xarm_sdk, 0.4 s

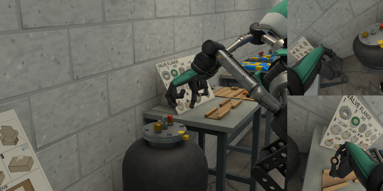R 481 -160 109, -1 1 -100, 87 -50 -1, 17, tips 16 22 107, 18 62 108, 6 45 62, -10 43 56, -22 42 51. L 340 400 231, -1 -1 -100, -99 -17 1, 44, tips 15 -17 125, 24 -76 125, 6 -77 125, -10 -40 66, -22 -39 60. Base. Camera -97 1453 567, 47 -84 -26, -87 -48 -3
right.set_servo_cartesian([480.5, -160.4, 109.2, -179.3, 0.0, 60.1])
right.set_gripper_position(148)
right.move_thumb(15.9, 21.7, 106.9)
right.move_index(17.9, 61.9, 108.2)
right.move_middle(6.2, 44.9, 62.5)
right.move_ring(-10.1, 42.9, 56.0)
right.move_little(-22.4, 41.8, 51.0)
left.set_servo_cartesian([339.9, 400.3, 230.6, 179.6, -0.5, -80.2])
left.set_gripper_position(391)
left.move_thumb(15.1, -17.2, 124.5)
left.move_index(23.8, -76.1, 125.4)
left.move_middle(6.4, -76.7, 125.4)
left.move_ring(-9.6, -40.4, 66.4)
left.move_little(-21.7, -39.5, 59.6)
base.move(0.0, 0.0, 0.0)

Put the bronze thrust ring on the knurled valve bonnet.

right.set_servo_cartesian([480.0, -161.5, 109.6, -179.4, -0.1, 60.1])
right.set_gripper_position(10)
right.move_thumb(14.9, 23.7, 105.3)
right.move_index(19.1, 55.9, 105.2)
right.move_middle(6.2, 45.0, 62.4)
right.move_ring(-10.1, 43.3, 56.0)
right.move_little(-22.1, 41.8, 51.0)
left.set_servo_cartesian([339.1, 399.0, 231.4, 179.7, -0.4, -80.2])
left.move_thumb(15.1, -17.3, 124.5)
left.move_ring(-9.6, -40.4, 66.5)
left.move_little(-21.3, -39.5, 58.9)
base.move(5.4, 98.9, 3.9)
